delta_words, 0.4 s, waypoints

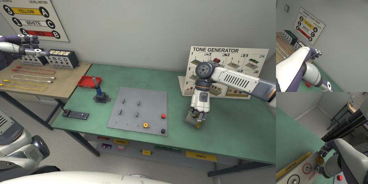R 295 518 292, -1 100 0, -17 0 -99, 33, tips 15 22 124, 24 71 125, 7 70 125, -10 40 66, -21 39 60. L -335 199 373, 67 33 67, 69 6 -72, 96, tips 15 12 123, 21 -106 124, 4 -106 125, -13 -107 122, -28 -104 102. Base. Camera 1446, 0 76 65, 100 0 0

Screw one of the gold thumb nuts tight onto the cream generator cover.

R left 1 up 1 tipaway 0 close 8t500504500i500497500m500495500l500500500 L right 0 B500500500
